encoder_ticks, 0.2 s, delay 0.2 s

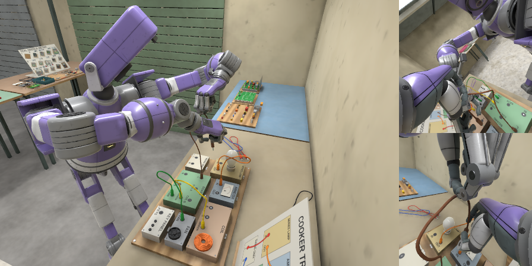R joints 135 5 -98 103 74 -39 67, 397 246 236, -16 32 -94, 63 76 15, 14, tips 17 27 107, 17 67 108, 6 44 74, -10 40 66. L joints 148 87 -92 117 142 -77 -55, 359 236 333, 14 -25 -96, -1 97 -26, 0, tips 18 -39 107, 19 -52 108, 7 -45 63, -10 -43 57. Torso joints 401. Base. Camera 868 -306 694, -60 62 -50, 71 70 1
3586,2103,938,3218,2889,1606,2816,14,17,27,107,17,67,108,6,44,74,-10,40,66,3736,3041,1001,3376,3667,1176,1427,0,18,-39,107,19,-52,108,7,-45,63,-10,-43,57,401,0,0,2048

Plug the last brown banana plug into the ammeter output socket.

3582,2105,935,3213,2890,1609,2809,5,17,32,107,19,59,108,7,43,74,-10,40,65,3736,3041,1001,3376,3667,1176,1427,0,17,-44,104,20,-47,105,7,-45,64,-10,-42,56,401,0,0,2048
